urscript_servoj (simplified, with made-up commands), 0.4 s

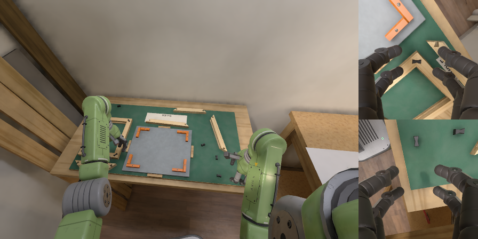R joints 25 -39 57 104 115 160 109, 344 -295 107, 11 5 -99, 93 -37 8, 51, tips 18 -35 147, 18 32 147, -18 32 147, -18 -31 147. L joints 2 8 55 43 115 152 57, 536 218 94, -15 3 -99, -53 84 10, 51, tips 18 36 147, 18 -32 147, -18 -32 147, -18 32 147. Torso joints 801. Base. Head -10 49. Camera 109 -13 764, 64 -11 -76, -17 -99 0
right: servoj([0.4363, -0.6782, 0.9934, 1.8082, 2.0078, 2.7953, 1.8983])
right: rq_move(152)
right: set_thumb([0.018, -0.035, 0.147])
right: set_index([0.018, 0.032, 0.147])
right: set_middle([-0.018, 0.032, 0.147])
right: set_ring([-0.018, -0.031, 0.147])
left: servoj([0.0279, 0.1347, 0.9641, 0.7436, 2.0044, 2.6468, 0.9978])
left: rq_move(152)
left: set_thumb([0.018, 0.036, 0.147])
left: set_index([0.018, -0.032, 0.147])
left: set_middle([-0.018, -0.032, 0.147])
left: set_ring([-0.018, 0.032, 0.147])
set_torso([0.801])
set_base([0.000, 0.000, 0.0000])
set_head([-0.1672, 0.8612])

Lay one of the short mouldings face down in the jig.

right: rq_move(172)
right: set_thumb([0.018, -0.031, 0.147])
right: set_index([0.018, 0.031, 0.146])
right: set_middle([-0.018, 0.031, 0.146])
right: set_ring([-0.018, -0.031, 0.146])
left: servoj([0.0209, 0.1531, 1.0630, 0.5377, 1.9336, 2.5634, 0.5416])
left: rq_move(174)
left: set_thumb([0.018, 0.031, 0.147])
left: set_index([0.018, -0.031, 0.147])
left: set_middle([-0.018, -0.031, 0.147])
left: set_ring([-0.018, 0.031, 0.147])
set_base([0.000, 0.000, -0.0001])
